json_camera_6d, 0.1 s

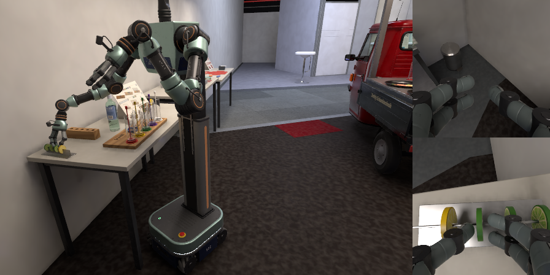R -875 45 1459, -11 99 -3, -95 -10 31, 15, tips 0 -16 145, 12 16 147, -12 15 146. L -374 -180 813, -62 77 -15, -56 -30 77, 16, tips 0 17 145, 12 -16 147, -12 -16 147. Base. Camera 1430, -2 -93 -38
{"right": {"position": [-0.875, 0.045, 1.459], "rotation": [-0.305, -0.060, -0.950, -0.946, -0.095, 0.310], "gripper": 0.015, "thumb": [0.000, -0.016, 0.145], "index": [0.012, 0.016, 0.147], "middle": [-0.012, 0.015, 0.146]}, "left": {"position": [-0.374, -0.180, 0.813], "rotation": [-0.550, -0.564, -0.616, -0.556, -0.302, 0.774], "gripper": 0.016, "thumb": [0.000, 0.017, 0.145], "index": [0.012, -0.016, 0.147], "middle": [-0.012, -0.016, 0.147]}, "base": [0.000, 0.000, 0.000]}

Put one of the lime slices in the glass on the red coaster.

{"right": {"position": [-0.875, 0.044, 1.459], "rotation": [-0.304, -0.060, -0.951, -0.946, -0.097, 0.309], "gripper": 0.014, "thumb": [0.000, -0.015, 0.146], "index": [0.012, 0.014, 0.147], "middle": [-0.012, 0.014, 0.146]}, "left": {"position": [-0.374, -0.180, 0.813], "rotation": [-0.550, -0.565, -0.615, -0.556, -0.302, 0.774], "gripper": 0.016, "thumb": [0.000, 0.016, 0.145], "index": [0.012, -0.015, 0.146], "middle": [-0.012, -0.015, 0.147]}, "base": [0.000, 0.000, 0.001]}
